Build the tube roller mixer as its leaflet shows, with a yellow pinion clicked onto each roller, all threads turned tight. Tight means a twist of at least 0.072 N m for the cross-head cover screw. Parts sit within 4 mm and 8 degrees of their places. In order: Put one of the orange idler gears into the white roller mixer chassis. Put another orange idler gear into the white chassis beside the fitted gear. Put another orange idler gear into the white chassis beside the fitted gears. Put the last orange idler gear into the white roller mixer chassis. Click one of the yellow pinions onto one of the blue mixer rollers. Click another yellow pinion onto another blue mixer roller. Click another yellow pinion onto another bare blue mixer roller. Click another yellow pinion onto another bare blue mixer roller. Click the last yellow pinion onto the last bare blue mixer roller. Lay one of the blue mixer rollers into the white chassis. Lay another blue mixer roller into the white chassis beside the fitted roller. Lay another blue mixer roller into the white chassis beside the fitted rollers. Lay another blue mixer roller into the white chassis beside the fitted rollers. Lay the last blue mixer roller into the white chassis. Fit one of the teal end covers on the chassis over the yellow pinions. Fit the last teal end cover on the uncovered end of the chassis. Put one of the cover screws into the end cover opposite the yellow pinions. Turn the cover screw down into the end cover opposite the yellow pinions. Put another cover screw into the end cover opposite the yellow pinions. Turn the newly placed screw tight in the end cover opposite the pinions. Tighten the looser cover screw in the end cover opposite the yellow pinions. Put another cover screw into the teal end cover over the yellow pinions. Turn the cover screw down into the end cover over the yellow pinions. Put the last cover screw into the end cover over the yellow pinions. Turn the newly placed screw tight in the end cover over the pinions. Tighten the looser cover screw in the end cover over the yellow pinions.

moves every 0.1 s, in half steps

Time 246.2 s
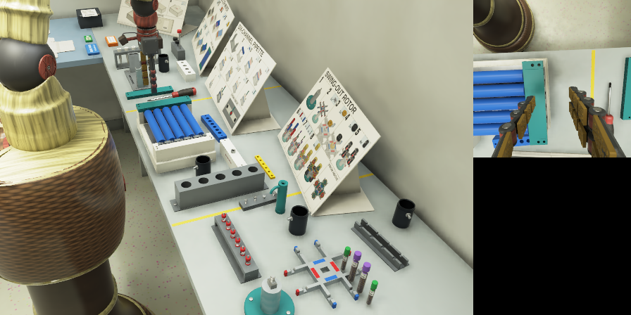C535 R427677612500600500462500593056e408526546

R437494619500500500500
R437496621502500499500
R437496619
R436496617
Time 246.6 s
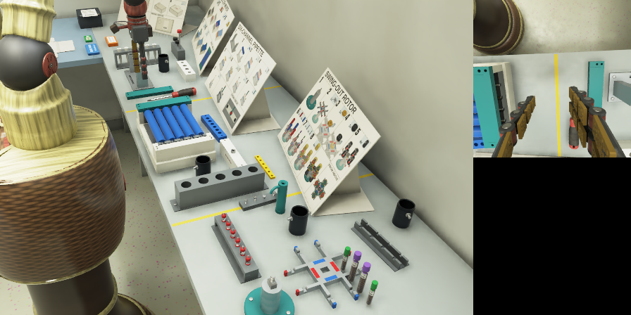C535 R415677637500600499463501593056e402534558

R436502614
R440514612
R451544593
R462570569
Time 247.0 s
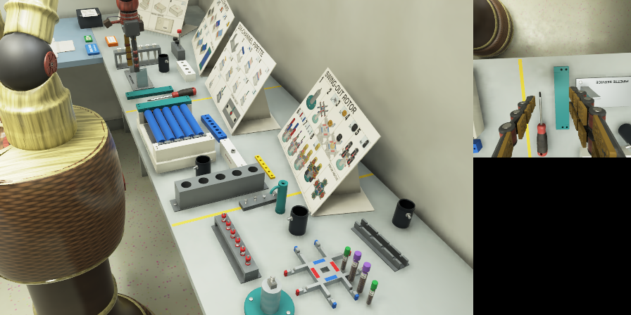C535 R404683658500600499463501593056e396548571

R480578536
R491568514
R499548498
R501530494
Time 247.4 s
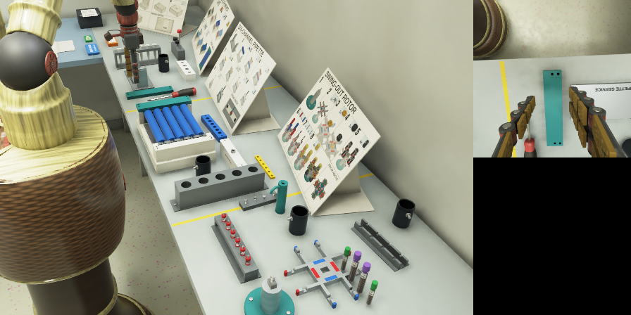C535 R402696661500600499462501593056e395561578

R500512497
hold
hold
hold
R499496496
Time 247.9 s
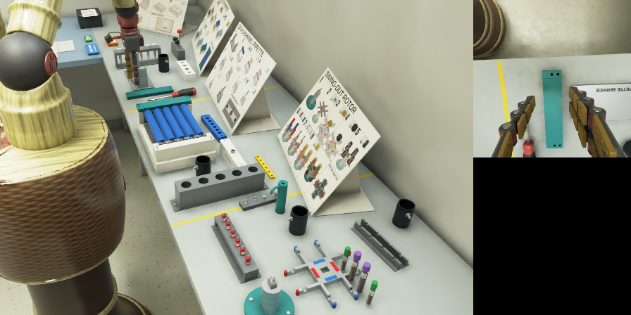C535 R402697662500600500462500593056e395562578

R499502496
R498512497
R496530498
R496546501
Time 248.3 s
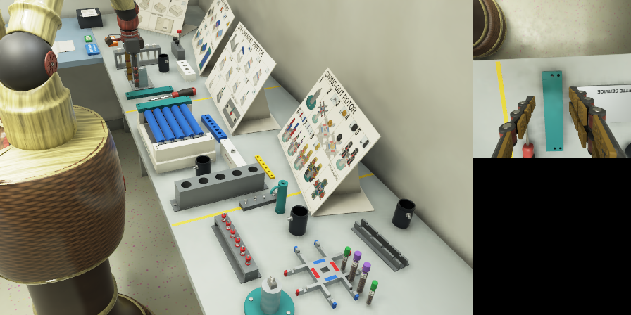C535 R402700661500600500463500593056e395564579

R497552500
R499548498
R499534498
R499520496
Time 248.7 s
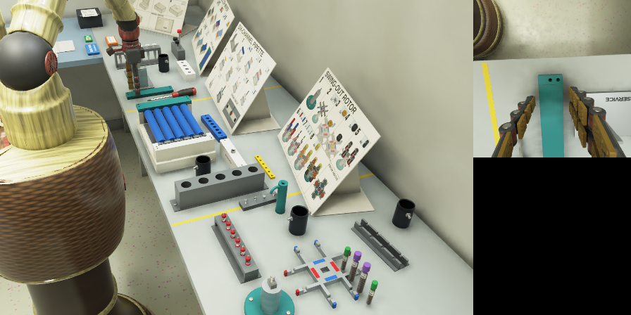C535 R402710662500600500463500593056e395572581

R499508496
hold
hold
R499496498500502500476
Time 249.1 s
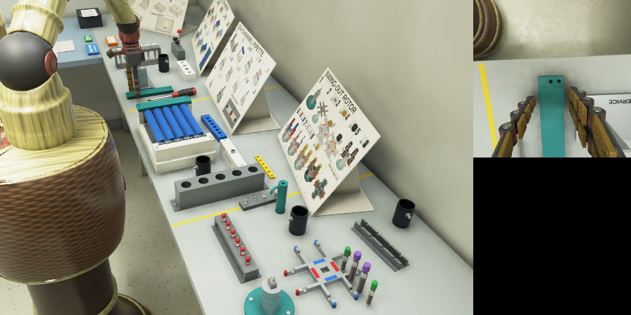C535 R402712662500600500462500593056e395573582

hold
hold
hold
hold
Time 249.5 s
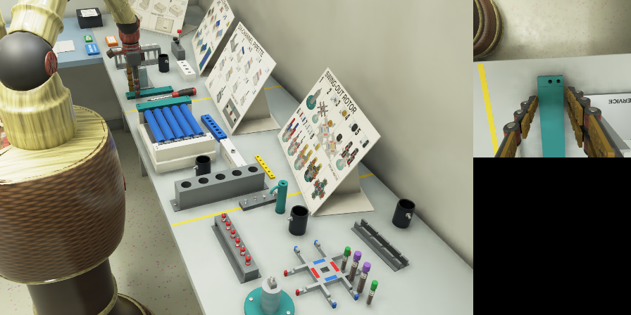C535 R402712662500600500463500593044e395573582

hold
hold
hold
hold
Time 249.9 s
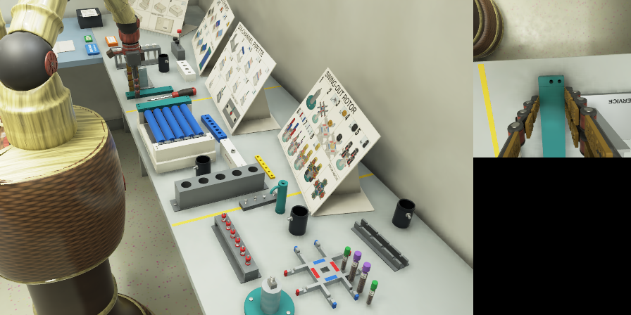C535 R402712662500600500463500593040e395573582

hold
hold
hold
R499478496
R499458496
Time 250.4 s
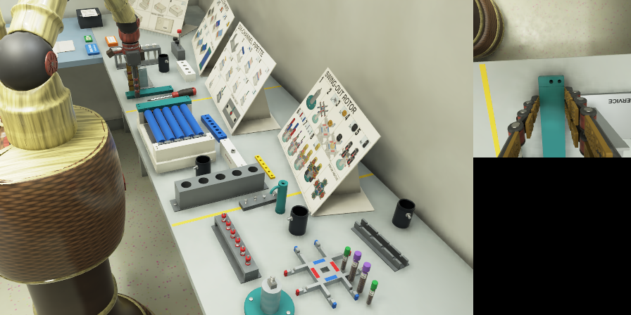C535 R402710662500600500463500593040e395572581

R499432498
R498416497
R499390498
R502372496500498500500
